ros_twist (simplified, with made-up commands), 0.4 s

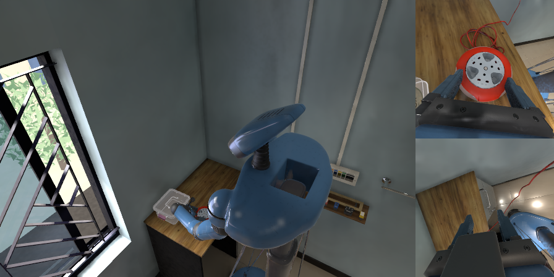R 239 -494 238, 20 -30 -93, -97 7 -23, 56. L 486 -111 60, -30 -63 -72, -90 43 0, 94. Base. Camera -312 838 1571, 48 -66 -58, -83 -55 -6

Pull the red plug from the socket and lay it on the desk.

right_twist: {linear: {x: -0.185, y: -0.140, z: 0.064}, angular: {x: -0.27, y: 0.29, z: 0.05}}
right_gripper: {position: 0.056}
left_twist: {linear: {x: 0.000, y: 0.000, z: 0.000}, angular: {x: 0.00, y: 0.00, z: 0.00}}
left_gripper: {position: 0.094}
cmd_vel: {linear: {x: 0.000, y: 0.000}, angular: {z: 0.000}}
